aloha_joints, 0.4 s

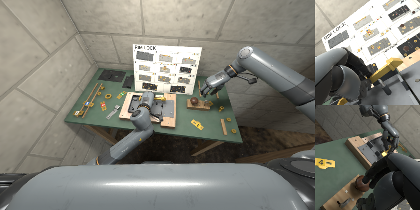R joints 31 75 -29 101 115 -81 -75, 499 -298 983, 1 1 -100, -17 99 1, 30, tips 17 23 124, 26 70 124, 6 70 125, -13 40 67. L joints -2 22 -49 115 -41 -53 65, 502 25 921, 48 -12 -87, -87 6 -49, 0, tips 18 -53 117, 25 -69 127, 6 -69 128, -13 -38 60. Torso joints 710. Base. Camera 121 -1 1451, 55 -1 -84, -1 -100 0
[-0.027, 0.389, -0.856, 2.008, -0.709, -0.921, 1.142, 0.00, 0.018, -0.053, 0.117, 0.025, -0.069, 0.127, 0.006, -0.069, 0.128, -0.013, -0.038, 0.060, 0.542, 1.302, -0.512, 1.767, 2.005, -1.414, -1.301, 0.32, 0.017, 0.023, 0.124, 0.026, 0.070, 0.124, 0.006, 0.070, 0.125, -0.013, 0.040, 0.067, 0.710, 0.000, 0.000, 0.000]

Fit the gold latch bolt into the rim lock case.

[-0.038, 0.391, -0.853, 1.989, -0.726, -0.897, 1.161, 0.00, 0.019, -0.065, 0.111, 0.025, -0.058, 0.124, 0.006, -0.060, 0.125, -0.013, -0.038, 0.060, 0.541, 1.303, -0.512, 1.767, 2.005, -1.414, -1.301, 0.32, 0.017, 0.023, 0.123, 0.026, 0.071, 0.124, 0.006, 0.071, 0.125, -0.013, 0.040, 0.067, 0.710, 0.000, 0.000, 0.000]
